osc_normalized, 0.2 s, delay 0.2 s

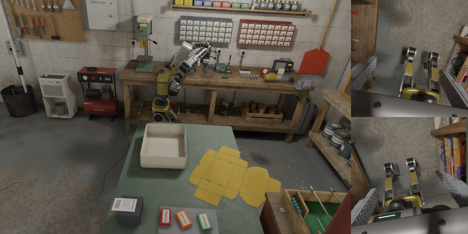R 309 -143 1229, 0 0 -100, 0 -100 0, 110. L 355 189 1187, 0 0 -100, 0 -100 0, 110. Base. Camera 115 -2188 1926, -2 86 -50, 100 5 5

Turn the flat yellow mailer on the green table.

[0.000, 0.000, 0.000, 0.000, 0.000, 0.000, -1.00, 0.000, 0.000, 0.000, 0.000, 0.000, 0.000, -1.00, 0.313, -0.005, -0.023]
